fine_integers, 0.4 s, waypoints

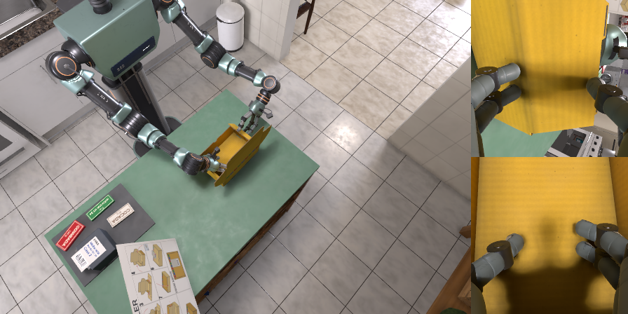R 604 -22 23, 9 58 -81, 100 -2 10, 50, tips 0 -34 145, 12 32 147, -12 34 147. L 599 139 105, 4 -85 -52, -12 -52 84, 64, tips 0 45 146, 12 -36 146, -12 -36 146. Base. Camera 1003 -370 1251, -27 30 -91, 76 65 -1
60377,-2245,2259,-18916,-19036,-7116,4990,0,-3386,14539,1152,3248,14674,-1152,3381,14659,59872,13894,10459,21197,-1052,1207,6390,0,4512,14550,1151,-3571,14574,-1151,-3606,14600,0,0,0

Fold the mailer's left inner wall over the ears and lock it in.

60253,-2334,496,-19026,-19190,-7155,5024,0,-3418,14697,1152,3193,14617,-1152,3360,14755,60100,13063,8547,23994,-880,1417,4386,0,1012,13750,1151,-1471,14174,-1152,-1610,14210,-1,-9,-1
